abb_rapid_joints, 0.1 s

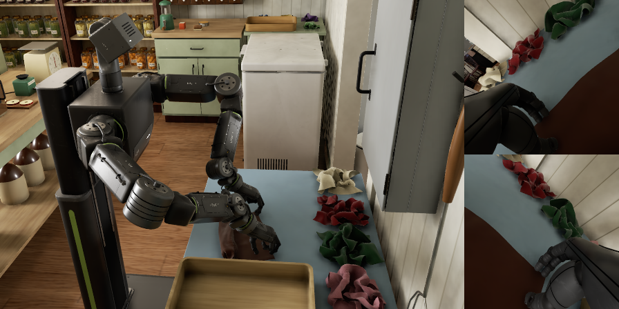R joints 85 51 -117 106 37 -40 70, 531 -196 782, 1 0 -100, 96 26 1, 30, tips 12 18 104, 20 61 105, 5 61 105, -8 34 56, -18 33 50. L joints 94 4 -128 103 50 -73 131, 473 -5 782, 0 0 -100, -96 -27 0, 30, tips 12 -18 104, 20 -61 105, 5 -61 106, -8 -34 56, -18 -33 50. Torso joints 675. Base. Camera 596 -1253 1675, -13 87 -47, 99 13 -3
T_ROB_R: MoveAbsJ [84.8,51.4,-116.7,105.9,36.6,-39.8,70.0], vmax, fine, tool0;
T_ROB_R: g_MoveTo 30.4;
T_ROB_R: Set_thumb [12.3,17.9,104.2];
T_ROB_R: Set_index [19.8,60.8,105.2];
T_ROB_R: Set_middle [4.9,60.9,105.3];
T_ROB_R: Set_ring [-8.0,34.1,55.7];
T_ROB_R: Set_little [-18.1,33.1,50.0];
T_ROB_L: MoveAbsJ [94.3,4.4,-128.4,102.7,50.3,-72.8,131.2], vmax, fine, tool0;
T_ROB_L: g_MoveTo 30.0;
T_ROB_L: Set_thumb [12.0,-18.3,104.3];
T_ROB_L: Set_index [19.9,-61.0,105.5];
T_ROB_L: Set_middle [5.0,-60.7,105.6];
T_ROB_L: Set_ring [-8.4,-34.0,55.7];
T_ROB_L: Set_little [-17.9,-32.9,49.9];
Set_torso [675.5];
Set_base [0.0,0.0,0.0];

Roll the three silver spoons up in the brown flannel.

T_ROB_R: MoveAbsJ [83.8,50.9,-116.5,105.0,35.8,-39.5,70.5], vmax, fine, tool0;
T_ROB_R: g_MoveTo 30.6;
T_ROB_R: Set_thumb [12.6,18.3,104.2];
T_ROB_R: Set_index [19.7,60.9,105.2];
T_ROB_R: Set_middle [4.9,61.0,105.2];
T_ROB_R: Set_ring [-8.0,34.1,55.8];
T_ROB_R: Set_little [-17.7,33.1,49.4];
T_ROB_L: MoveAbsJ [93.4,4.2,-128.8,102.0,49.6,-72.6,131.5], vmax, fine, tool0;
T_ROB_L: g_MoveTo 29.8;
T_ROB_L: Set_thumb [12.3,-18.8,104.4];
T_ROB_L: Set_index [19.8,-61.1,105.4];
T_ROB_L: Set_middle [4.9,-60.1,105.5];
T_ROB_L: Set_ring [-8.4,-34.0,55.8];
T_ROB_L: Set_little [-17.4,-33.3,49.7];
Set_base [0.0,0.1,0.0];
